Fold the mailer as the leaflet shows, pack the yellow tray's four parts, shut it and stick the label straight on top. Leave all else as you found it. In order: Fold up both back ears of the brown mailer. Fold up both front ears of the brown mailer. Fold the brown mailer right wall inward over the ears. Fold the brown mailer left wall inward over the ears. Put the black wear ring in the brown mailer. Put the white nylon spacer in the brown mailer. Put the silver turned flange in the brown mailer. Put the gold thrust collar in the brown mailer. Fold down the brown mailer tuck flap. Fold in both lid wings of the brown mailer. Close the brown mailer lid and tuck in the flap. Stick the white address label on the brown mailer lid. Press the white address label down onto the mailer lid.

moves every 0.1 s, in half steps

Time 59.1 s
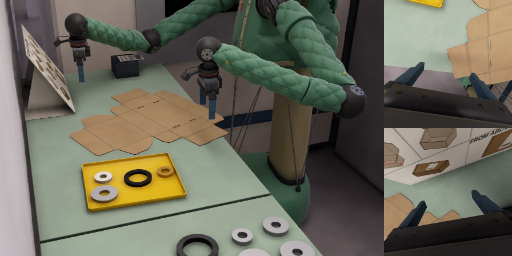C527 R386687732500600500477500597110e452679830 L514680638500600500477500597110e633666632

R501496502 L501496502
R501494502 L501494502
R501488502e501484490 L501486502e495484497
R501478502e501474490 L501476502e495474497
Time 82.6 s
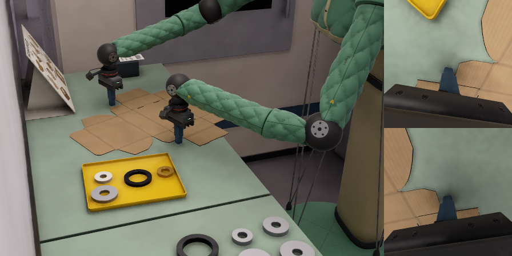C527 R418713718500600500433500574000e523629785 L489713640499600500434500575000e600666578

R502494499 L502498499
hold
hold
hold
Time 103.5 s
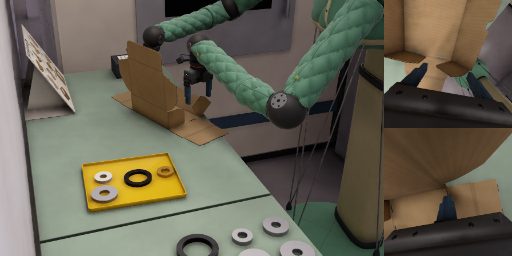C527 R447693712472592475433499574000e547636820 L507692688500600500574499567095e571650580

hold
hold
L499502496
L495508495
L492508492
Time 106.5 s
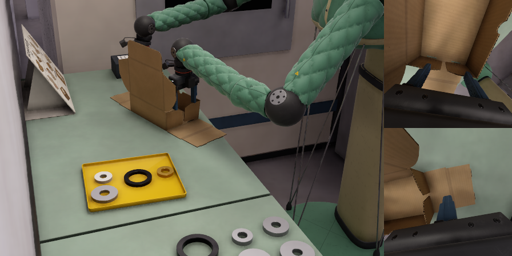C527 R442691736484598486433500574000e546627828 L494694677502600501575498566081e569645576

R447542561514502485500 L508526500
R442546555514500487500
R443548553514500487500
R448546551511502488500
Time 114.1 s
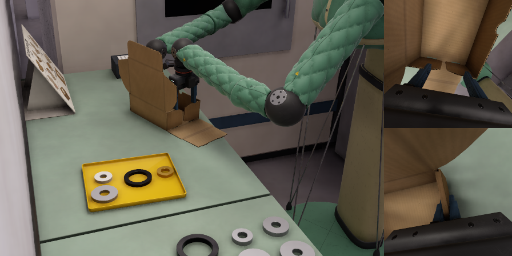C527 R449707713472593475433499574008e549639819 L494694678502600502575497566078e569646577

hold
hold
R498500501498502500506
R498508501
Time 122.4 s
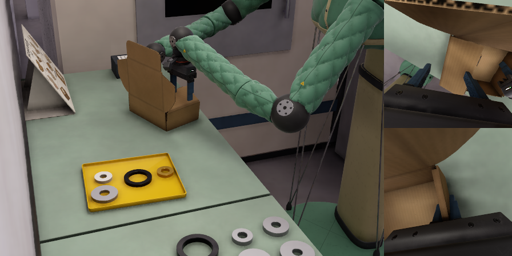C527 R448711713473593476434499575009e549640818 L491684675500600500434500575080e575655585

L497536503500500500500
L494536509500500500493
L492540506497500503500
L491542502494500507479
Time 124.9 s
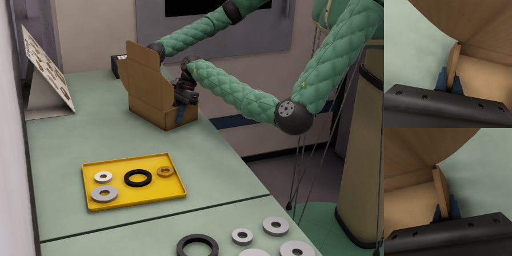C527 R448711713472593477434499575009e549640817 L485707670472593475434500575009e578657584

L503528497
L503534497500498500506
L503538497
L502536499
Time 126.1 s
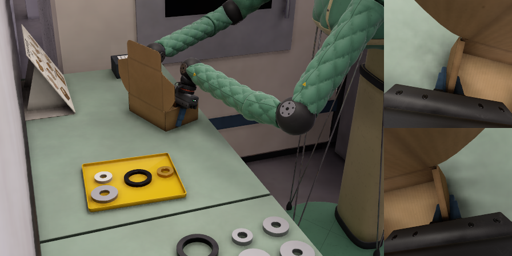C527 R448711713472593477434499575009e548640817 L486711670474594477434500575009e579657584

R505512495495498503523 L499530496497500505523
R501506494495500503500 L497514497
R499498496 L495500497497502505500
L493496496
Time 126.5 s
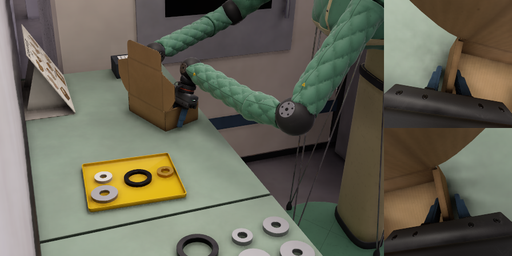C527 R448710713472593476434500575032e549640817 L485710670473593477435500576032e579657584

R501498496
R502496499 L503498497
R504486499500500502500 L505486497500500502500
R513450505503500497500 L513450505503500497500
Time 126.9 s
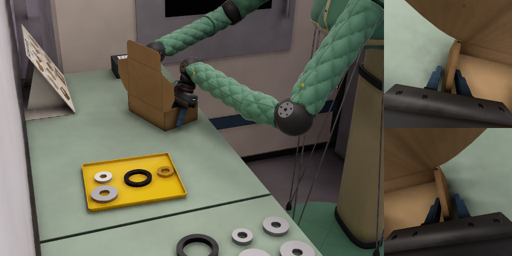C527 R448709713472593476434500575032e549640818 L485708670472593476435500576032e579657584

R521412514508500492500 L521412514506500491500e480484499
R522394520509502490500e472456520 L529396516509500488500e476482498
R521398522507504487503e475458518 L532402510509498488504e482486497
R512412532500510485500e485466519 L543422493509498490500
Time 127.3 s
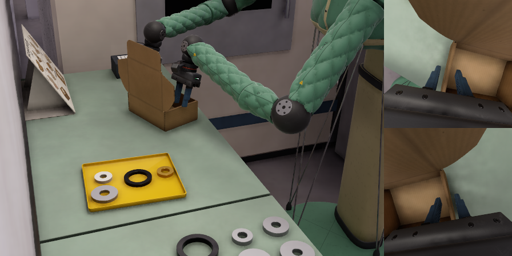C527 R452688718479596481436501577032e546632824 L491688673479596483434499575036e576654582

R504426542491518485507 L555446471506496493508
R494442556483528485500 L568474445503494497500
R486454562479534486505 L572490428503494497506
R483460566475538485500 L568498414501494496500e562494427
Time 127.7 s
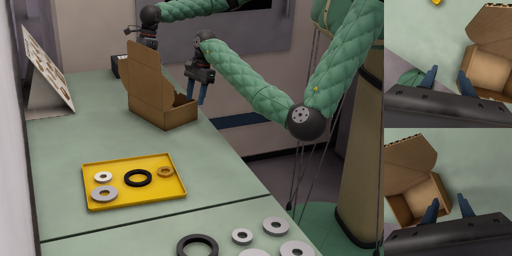C527 R450677730484595472455518588044e549627832 L505683661483597485432499573050e585655571

R479462567473540485504 L554500404500494498507e559484422
R473460557472538487500 L532500401500494498500e551480429
R464460542472538487505 L511500400500492498507e544478435
R454458519474538487500 L481498404500492498500e523472450
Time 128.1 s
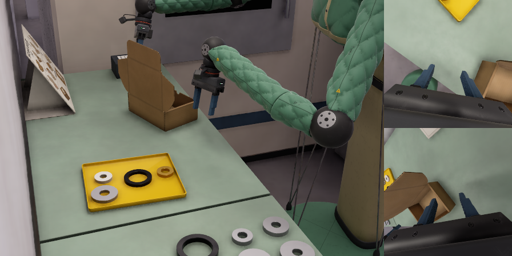C527 R442668741484589458485540590053e554625839 L510683640485598484428500569064e598651555

R443456504475540485504 L458500405502494499506e509470459
R438454492472540487500 L445502409502494499500e497472470
R437452490472540487505 L438502412500492500527
R439452488474538487500 L437506418500494500500
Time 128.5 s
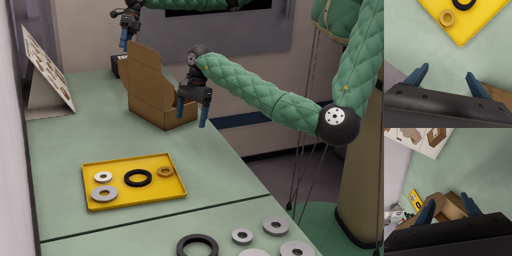C527 R429659740479582446516557581062e551627833 L497684621486598485424500565097e600645547

R438450490474538487504 L432512419502494500512
R439450488474538487500 L429518422502494500500
R438452490474540487505 L428522426500494500500
R437452488472540489500 L428526426500494500500e463486509
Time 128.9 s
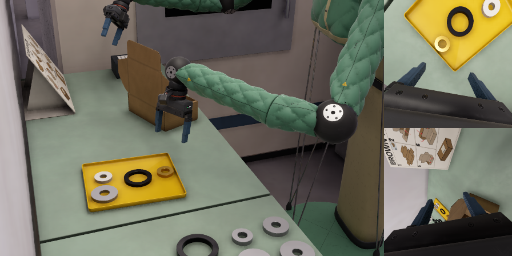C527 R415649738471573438543568560071e545629826 L482689604488598485422500562103e597641545

R443456489476536490500 L428526426502494500500e460486510
R465470493486522492500 L426524425502492500500e458488518
R488484497494508499500 L428526426502492500500e454492525
L426524425500494500500e447488528
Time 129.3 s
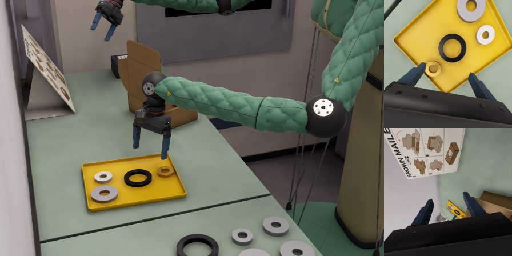C527 R408644737465568436554570546071e542630821 L465695587490598486418500558103e590638547

L433524431500494500500
L459512458
hold
hold
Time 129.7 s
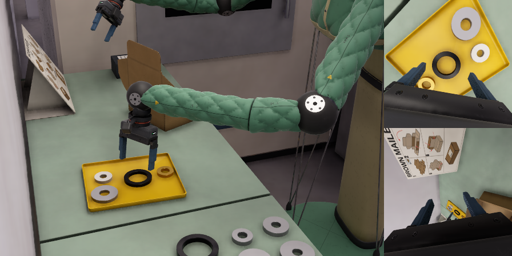C527 R408645737465568436553571546071e542630821 L458698580490599486417500556103e585637549

hold
hold
hold
L500528498
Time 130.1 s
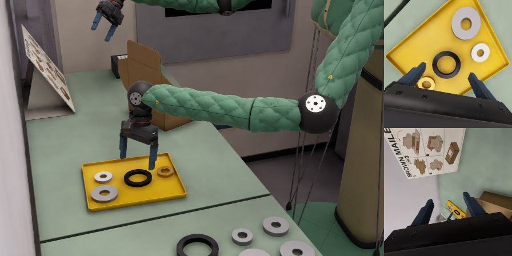C527 R408644737465568436553571546071e542630821 L458698580490598486417500556103e585637549

L501556496
L505560497
L504540499
L504526501
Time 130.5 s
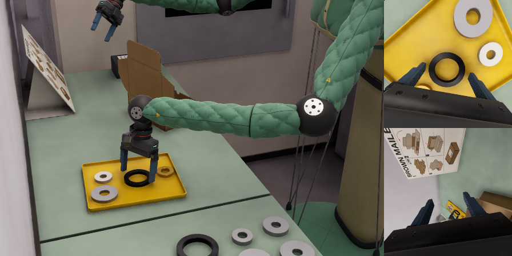C527 R408644737465568436553571546071e542630821 L458710580490598486417500556103e585640552

L502516499
L502506499
hold
L502498500500500500474
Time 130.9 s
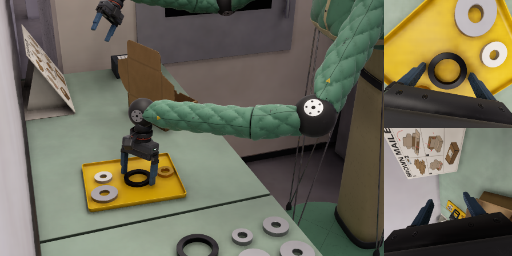C527 R408644737465568436553571546071e542630821 L458711580490598486417500556103e585641553

hold
hold
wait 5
L503498497
hold
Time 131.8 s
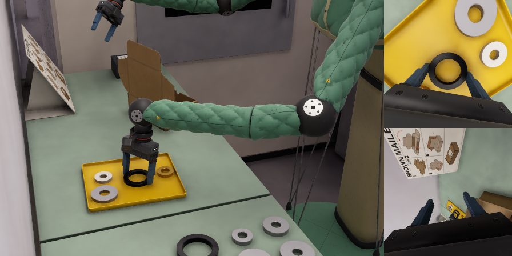C527 R408644737465568436553571546071e542630821 L458711580490598486417500556087e585641553

hold
hold
L505470503
L510444509e490484491
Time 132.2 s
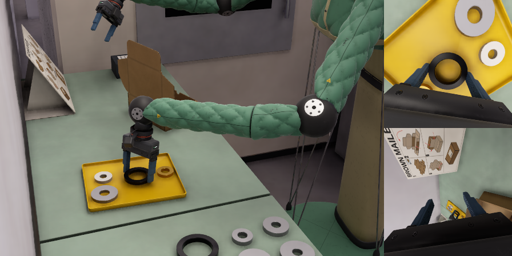C527 R408645737465568436553571546071e542630821 L459708580490598486417500556087e586641553

R504496499 L524432521
L540438537
L556444554
L567452563
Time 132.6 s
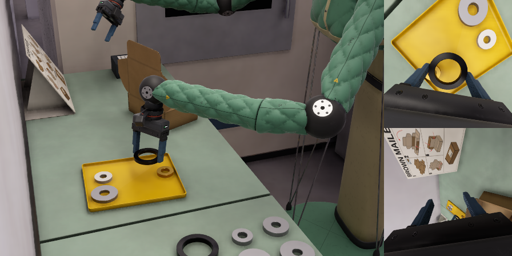C527 R408644737465568436553571546071e542630822 L467695589490598485417500556087e590639547

L571462570500502498500
L576468573e516512502
L575472571e514512503
L578474574e514516508
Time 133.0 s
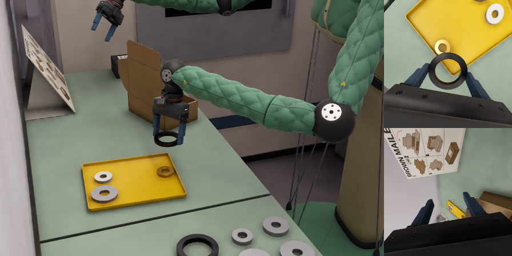C527 R408645737465568436553571546071e542630821 L483689605490598485418500557087e596641546

L576474575e511520513
L573476577e508522517
L573484579e505524522
L570488582
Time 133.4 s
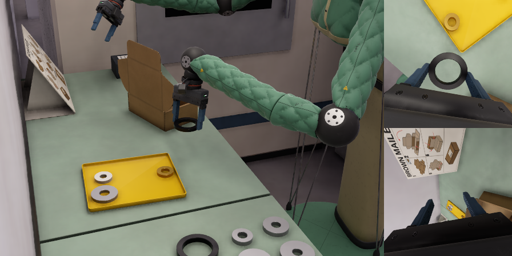C527 R408644737465568436553571546071e542630821 L498684621490598486418500557087e600645548

L568494581
L564498587
L547498589
L530498590500502500500e469528556
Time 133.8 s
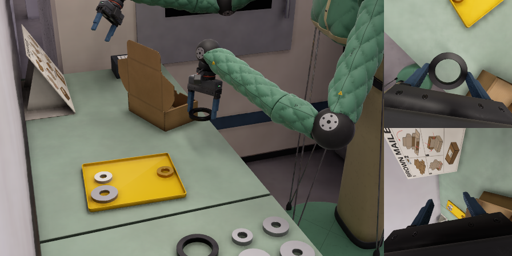C527 R408644737465568436553571546071e542630821 L509684641490598485418500557087e600652556

L503498594e454524567
L481498596e442522580
L463498594e434516586
L450500590e431508585
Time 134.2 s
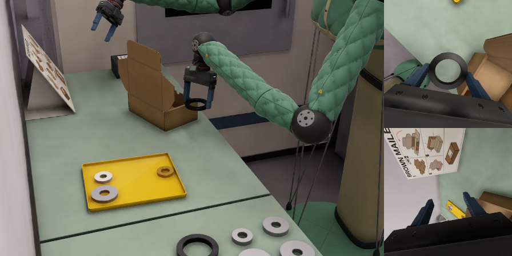C527 R408645737465568436553571546071e542630821 L504684661490598485418501557087e589657571

L438498579
L431498577
L430500573
L428504572e433484582
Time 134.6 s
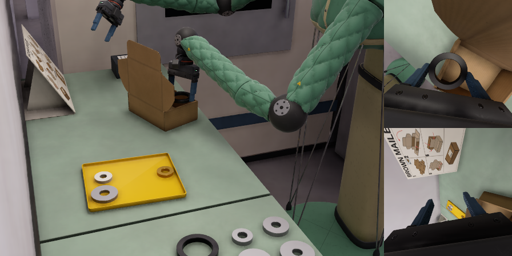C527 R408645737465568436553571546071e542630821 L488685678491598485418501557087e575657589

L430514573e438482581
L437518567
L462514542
hold
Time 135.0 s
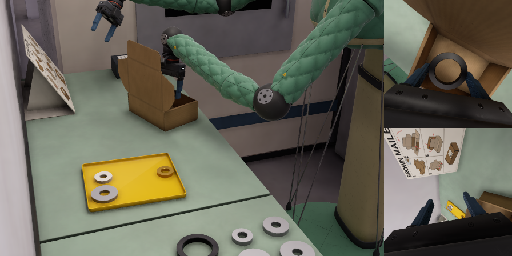C527 R408645737465568436553571546071e542630821 L477689690490598485418501557087e565654603

hold
hold
hold
hold
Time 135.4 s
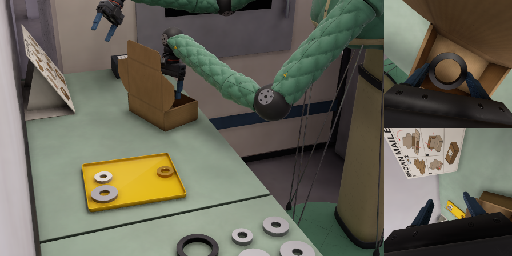C527 R408644737465568436553571546071e542630821 L477689689490598486418500557087e566654603

L502532500
L502566499
L503582497e512514511
L501574496e508508510
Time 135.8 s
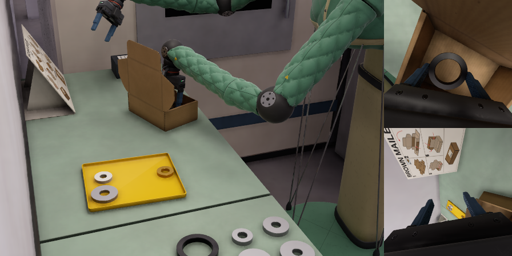C527 R408645737465568436553571546071e542630821 L477703689490598485418500557087e568657604

L503556497
L502536499
L502520499
L502510499500502500510
